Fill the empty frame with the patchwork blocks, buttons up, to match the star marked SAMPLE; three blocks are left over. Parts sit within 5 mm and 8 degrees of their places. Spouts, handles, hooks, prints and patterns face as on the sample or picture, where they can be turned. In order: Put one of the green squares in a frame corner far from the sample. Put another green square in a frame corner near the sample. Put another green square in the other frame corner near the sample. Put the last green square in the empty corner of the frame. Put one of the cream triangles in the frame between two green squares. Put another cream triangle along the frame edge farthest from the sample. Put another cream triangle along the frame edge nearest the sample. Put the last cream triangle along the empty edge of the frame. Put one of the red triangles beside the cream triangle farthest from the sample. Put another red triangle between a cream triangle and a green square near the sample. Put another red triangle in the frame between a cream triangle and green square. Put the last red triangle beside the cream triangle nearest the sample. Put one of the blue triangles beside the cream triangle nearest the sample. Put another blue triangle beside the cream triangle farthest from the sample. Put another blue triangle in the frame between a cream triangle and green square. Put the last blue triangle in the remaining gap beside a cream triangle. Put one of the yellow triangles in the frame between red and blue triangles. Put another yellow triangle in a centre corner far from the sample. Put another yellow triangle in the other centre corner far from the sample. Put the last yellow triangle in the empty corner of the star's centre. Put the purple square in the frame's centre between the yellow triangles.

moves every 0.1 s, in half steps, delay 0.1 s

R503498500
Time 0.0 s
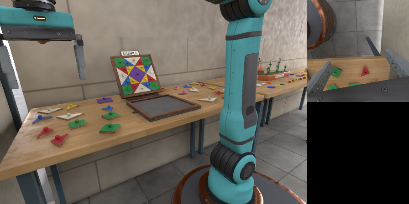C517 R440511334500600500422500438110

E506509
E523533
E546567
E569602
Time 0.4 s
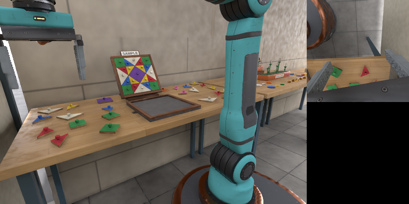C517 R440511334500600500422500438110

E585626
E591635
E585627
E569603
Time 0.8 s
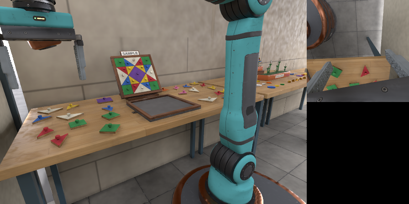C517 R440511334500600500422500438110

E545567
hold
hold
hold
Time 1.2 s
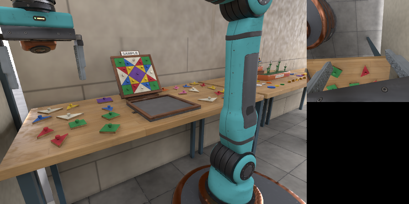C517 R440511334500600500422500438110

hold
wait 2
R507508521500504500460
R510522546500510500460
R513540577500518500460
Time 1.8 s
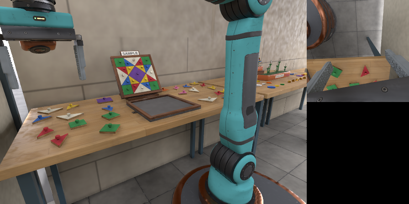C517 R440512334500600500421500438100

R516554598500522500460
R518562609500524500476
R520566614502526501500
R519570616502526501500
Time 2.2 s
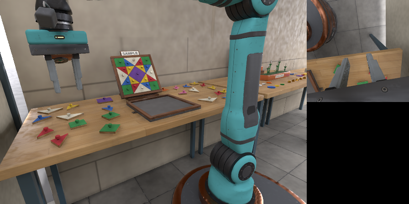C517 R442519348501600499415500447036

R519572615502526501500
R519574614502526501500
R519578613502526501500
R519580611502526501500
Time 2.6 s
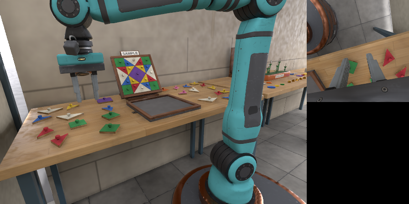C517 R444531367500600499408500460036

R518584608502526501500
R515590601502526501500
R515592593502524501500
R513586574502522501500
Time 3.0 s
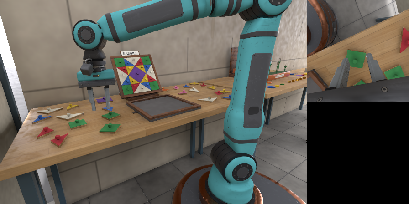C517 R447545385500600499403500474036

R510572554502518500500
R506546530
hold
R503506505500502500500
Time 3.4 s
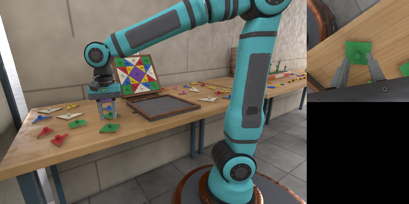C517 R448558395500600500401500485036

hold
hold
hold
hold
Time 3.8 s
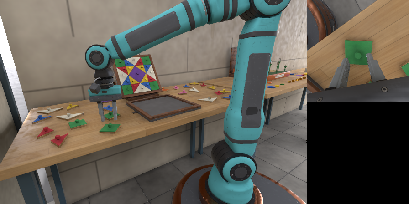C517 R448559396500600500401500486036

R502496498
R504494499
hold
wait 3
R502522500500500502500
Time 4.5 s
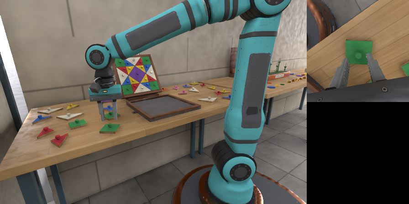C517 R449559395500600500401500486036

R500544500
R500550500
R500536500
hold
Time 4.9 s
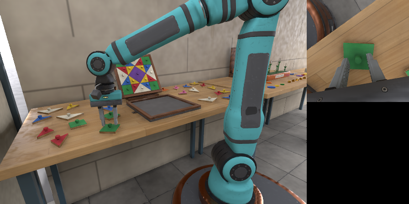C517 R448565395500600500401500486036

hold
hold
R502498498500500500476
hold
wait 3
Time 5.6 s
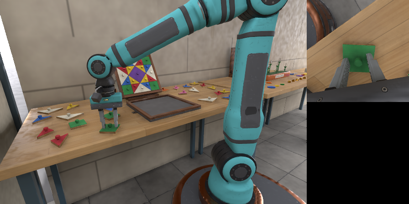C517 R448566395500600500401500486036

hold
R502494500
R502474500500496500500
R506448503500492500500
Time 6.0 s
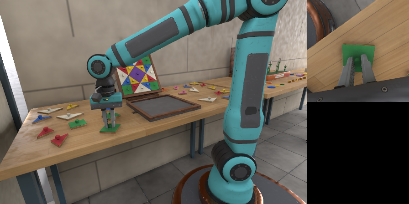C517 R448566395500600500401500486015

R524424514500482500500
R548414530500474500500
R574428550500466500500
R594450565500464500500
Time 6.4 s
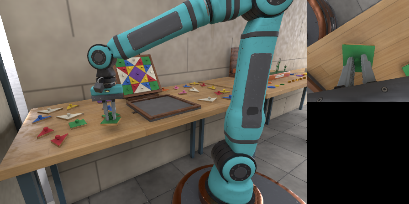C517 R451557397500600500403500478015

R609474572502464501500
R614488576502464501500
R615496578502462501500
R614502578502462501500
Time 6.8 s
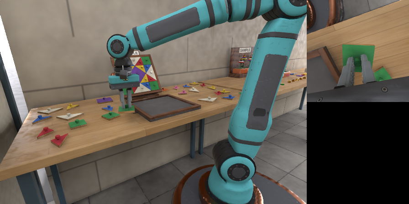C517 R467551408499600499409499459015

R613512577503462499500
R609520571503464499500
R590532560501466498500
R567536544501472498500
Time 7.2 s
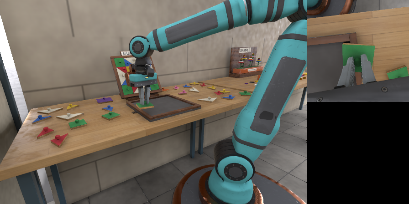C517 R485552421499600499420499440015

R540530527501482498500
hold
hold
R501500499
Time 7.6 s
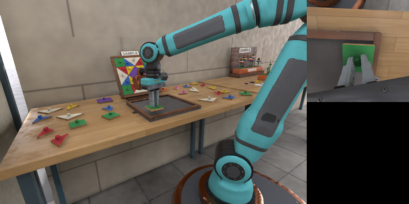C517 R493557426500600500428499431015

hold
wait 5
R500508500
R500518500
R500526500
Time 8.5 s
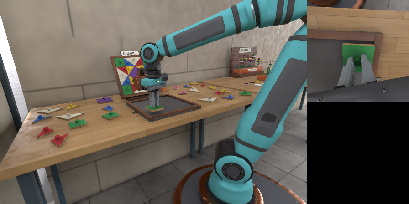C517 R493558427500600500428500431015

R501526499
R501522496
R498518493
R498512493
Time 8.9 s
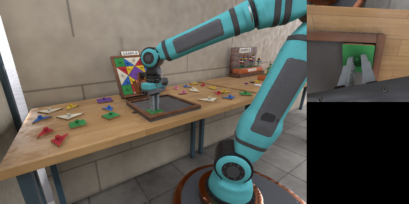C517 R493562426500600500428500431015

R500508494
R501504496
hold
hold
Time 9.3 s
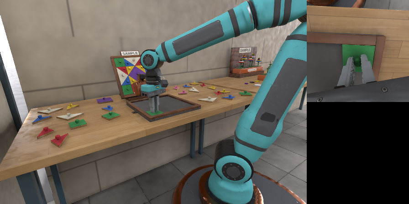C517 R493564426500600500428500431015

hold
hold
R501500499500500500510
hold
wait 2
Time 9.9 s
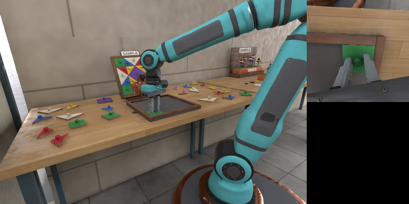C517 R493564426500600500428500431025

R500484500
R501456499
R482434496
R447424488
R408436481500498500511
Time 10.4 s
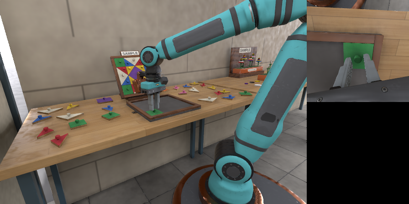C517 R492559426500600500428500431025

R376458476
R361478471
R355490471
R355496471
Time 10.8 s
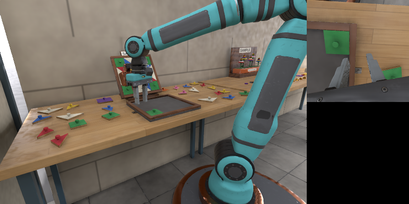C517 R475551423500600500428500430036

R355498471
R355498471
R354498472
R354500472
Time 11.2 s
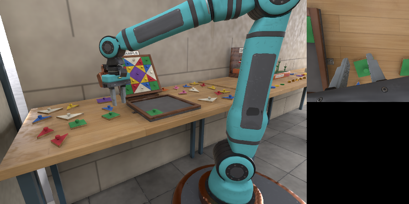C517 R455551419500600500428500430036

R355502471
R358512470
R362524472
R381542476
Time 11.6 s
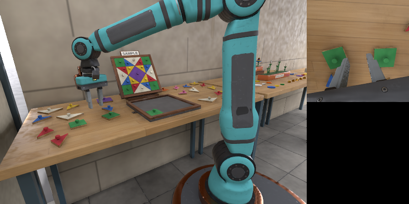C517 R428551413500600500428500430036

R411554483
R446550489
R474530495
R491512497
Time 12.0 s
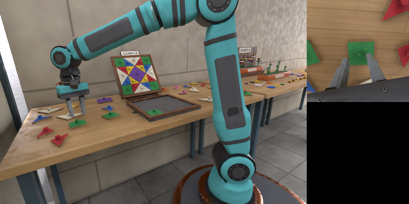C517 R411559410500600500428500430036

hold
hold
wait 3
R504496501
hold
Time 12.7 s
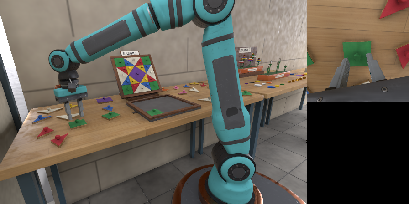C517 R409561410500600500428500430036

hold
hold
hold
R503512500
R503526500
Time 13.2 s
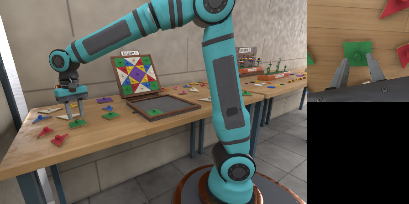C517 R410561410500600500428500430036

R503532500
R503526500
R503514500
hold
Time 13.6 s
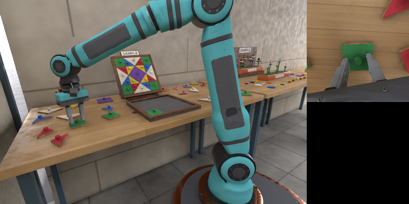C517 R410566410500600500428500430036

hold
R503498500500500500476
hold
hold
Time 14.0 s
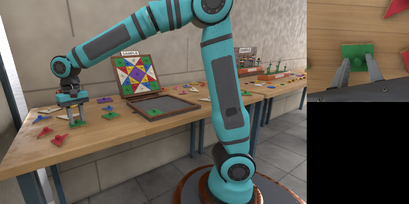C517 R410566410500600500428500430021

hold
R501492499
R501470499
R506444503
R526420522500502500500
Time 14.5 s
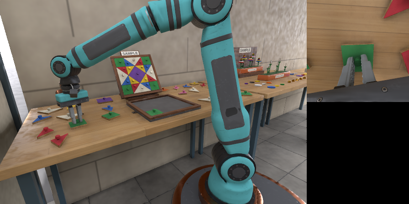C517 R410566410500600500428500430015

R549412545
R576426571500504500500
R594452587500504500500
R604476597
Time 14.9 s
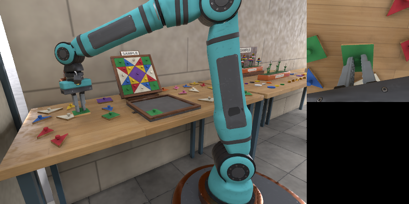C517 R415553416500600500428499431015

R608490601500504500500
R608496601501504499500
R609498603503504500500
R610498603503504500500
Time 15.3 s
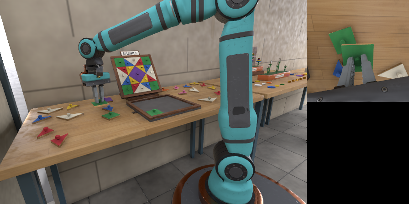C517 R432551432500600499426499433015

R609500603503504500500
R609500603501504499500
R610502602501504498500
R611508601501504498500
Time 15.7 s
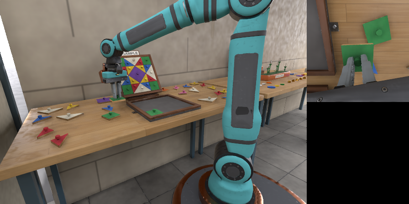C517 R449551448499600500425499434015

R605518598501504498500
R589530584
R567538564501502498500
R540530536
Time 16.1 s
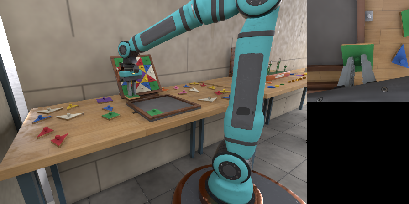C517 R466553464500600499423499436015

hold
R506504505
hold
hold
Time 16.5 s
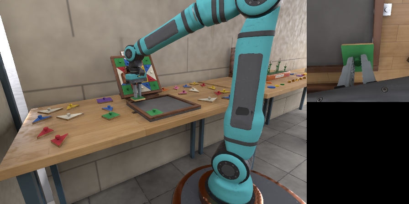C517 R471557469500600500423500436015

hold
hold
R501500498
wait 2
R501498498
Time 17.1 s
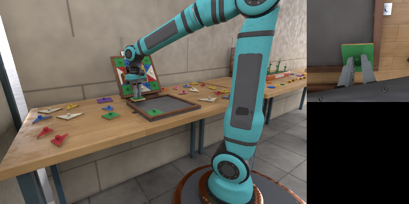C517 R471557469500600500423500436015

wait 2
R501506498500502500500
R501516498
R501524498
R501526498
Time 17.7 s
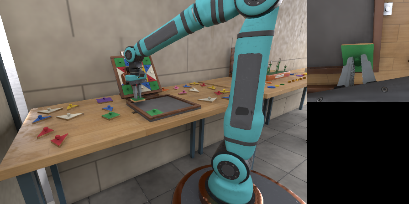C517 R471559469500600500422500437015

R498522499
R497518500
R496512502
R497508500
